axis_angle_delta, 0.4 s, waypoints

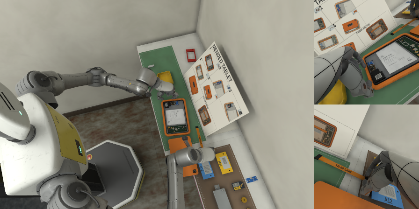R 630 -280 8, 6 11 -99, 92 -39 1, 5, tips 17 36 123, 18 66 124, 7 49 68, -11 46 61. L 614 81 38, -7 -11 -99, -92 39 2, 26, tips 15 -22 123, 17 -80 124, 6 -47 80, -11 -43 71. Base. Camera 373 -367 1075, 15 39 -91, 88 -47 -6

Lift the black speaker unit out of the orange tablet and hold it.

right position: -0.8 4.4 3.8; rotation: 0.93 -0.36 -0.01 5.2; gripper: 0.9; thumb: -0.1 -0.3 0.0; index: -0.1 0.2 0.0; middle: 0.0 -0.2 1.1; ring: 0.0 -0.3 1.0
left position: 0.0 0.0 0.0; rotation: -0.17 -0.89 0.41 0.1; gripper: 2.8; thumb: 0.0 0.1 0.0; index: 0.0 0.1 -0.1; middle: 0.0 0.0 0.1; ring: 0.0 0.0 0.1
base: 0.0 0.0 0.0
